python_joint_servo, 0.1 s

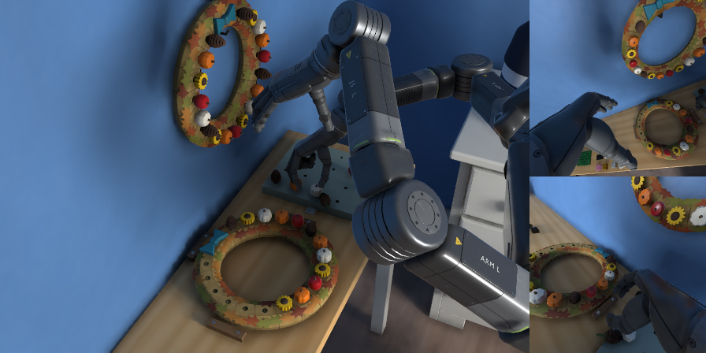R joints 73 71 -67 108 85 -47 30, 519 -257 118, -5 39 -92, 98 20 4, 38, tips 15 20 124, 23 73 125, 7 73 125, -10 40 66, -22 39 59. L joints 137 9 -79 71 88 -102 62, 500 -13 481, 0 0 -100, -100 0 0, 96, tips 15 12 123, 21 -106 124, 4 -106 125, -13 -107 122, -28 -104 102. Torso joints 195. Base. Camera 315 853 1139, 21 -72 -66, -97 -23 -5
right.servo_j([1.281, 1.231, -1.166, 1.884, 1.477, -0.827, 0.530])
right.gripper.move(0.038)
right.move_thumb(0.015, 0.020, 0.124)
right.move_index(0.023, 0.073, 0.125)
right.move_middle(0.007, 0.073, 0.125)
right.move_ring(-0.010, 0.040, 0.066)
right.move_little(-0.022, 0.039, 0.059)
left.servo_j([2.394, 0.159, -1.375, 1.238, 1.535, -1.772, 1.079])
left.gripper.move(0.096)
left.move_thumb(0.015, 0.012, 0.123)
left.move_index(0.021, -0.106, 0.124)
left.move_middle(0.004, -0.106, 0.125)
left.move_ring(-0.013, -0.107, 0.122)
left.move_little(-0.028, -0.104, 0.102)
torso.move(0.195)
base.move(0.000, 0.000, 0.000)

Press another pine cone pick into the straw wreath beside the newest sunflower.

right.servo_j([1.187, 1.297, -1.123, 1.810, 1.828, -0.759, 0.133])
right.move_middle(0.007, 0.073, 0.126)
right.move_ring(-0.010, 0.040, 0.065)
left.servo_j([2.394, 0.160, -1.375, 1.238, 1.535, -1.772, 1.078])
